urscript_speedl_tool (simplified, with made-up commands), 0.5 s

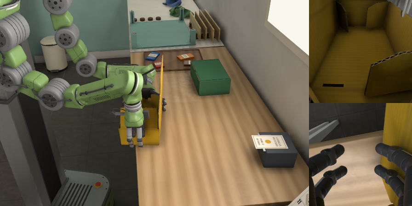R -92 779 941, 3 100 3, 7 -3 100, 43, tips 18 -30 147, 18 29 147, -18 29 147, -18 -29 147. L -73 810 1201, -5 21 -98, -100 1 5, 126, tips 18 94 133, 18 -93 134, -18 -89 137, -18 89 136. Base. Camera 1711, -2 55 84, 100 3 0

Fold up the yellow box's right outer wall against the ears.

right: speedl(in_tool([0.000, 0.000, 0.000, 0.00, 0.00, 0.00]), a=5)
right: rq_move(118)
right: set_thumb([0.000, 0.000, 0.000])
right: set_index([0.000, 0.000, 0.000])
right: set_middle([0.000, 0.000, 0.000])
right: set_ring([0.000, 0.000, 0.000])
left: speedl(in_tool([0.000, 0.000, 0.000, 0.00, 0.00, 0.00]), a=5)
left: rq_move(0)
left: set_thumb([0.000, 0.000, 0.000])
left: set_index([0.000, 0.000, 0.000])
left: set_middle([0.000, 0.000, 0.000])
left: set_ring([0.000, 0.000, 0.000])
set_base([0.000, 0.000, 0.000])
